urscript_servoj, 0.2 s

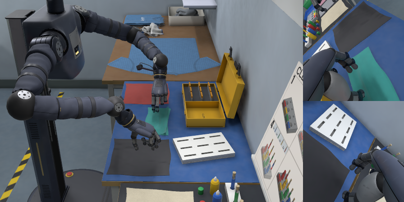R joints 8 81 -29 118 52 -42 33, 456 -365 123, 1 0 -100, 98 19 1, 46, tips 15 16 124, 24 78 125, 6 77 125, -10 40 66, -22 39 60. L joints 61 32 -82 94 87 -53 -37, 474 18 83, 0 0 -100, 0 100 0, 46, tips 15 -17 124, 24 -77 125, 6 -77 125, -10 -40 66, -21 -39 60. Torso joints 735. Base. Camera 583 -1496 946, -8 87 -48, 100 8 -1
servoj([0.1402, 1.4182, -0.5111, 2.0659, 0.9076, -0.7418, 0.5755]) # right
rq_move(133) # right
set_thumb([0.015, 0.016, 0.124]) # right
set_index([0.024, 0.078, 0.125]) # right
set_middle([0.006, 0.077, 0.125]) # right
set_ring([-0.010, 0.040, 0.066]) # right
set_little([-0.022, 0.039, 0.060]) # right
servoj([1.0691, 0.5607, -1.4322, 1.6394, 1.5106, -0.9182, -0.6468]) # left
rq_move(134) # left
set_thumb([0.015, -0.017, 0.124]) # left
set_index([0.024, -0.077, 0.125]) # left
set_middle([0.006, -0.077, 0.125]) # left
set_ring([-0.010, -0.040, 0.066]) # left
set_little([-0.021, -0.039, 0.060]) # left
set_torso([0.735])
set_base([0.000, 0.000, 0.0000])

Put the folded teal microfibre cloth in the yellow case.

servoj([0.1418, 1.4164, -0.5113, 2.0656, 0.9073, -0.7443, 0.5750]) # right
rq_move(132) # right
servoj([1.0661, 0.5598, -1.4326, 1.6366, 1.5091, -0.9157, -0.6481]) # left
set_ring([-0.010, -0.040, 0.065]) # left
set_little([-0.021, -0.039, 0.059]) # left
set_base([0.000, 0.000, 0.0001])
